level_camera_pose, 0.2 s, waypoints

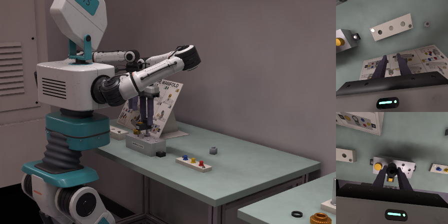R -95 513 2082, 0 100 0, 64 0 -77, 37. L -177 504 2349, 0 100 0, -49 0 87, 37. Base. Camera 1462, 0 22 98, 100 0 0
R476628770500600500564500423037 L456626837500600500451500587037 B500500500

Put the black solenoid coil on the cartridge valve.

R476632770500600500564500423027
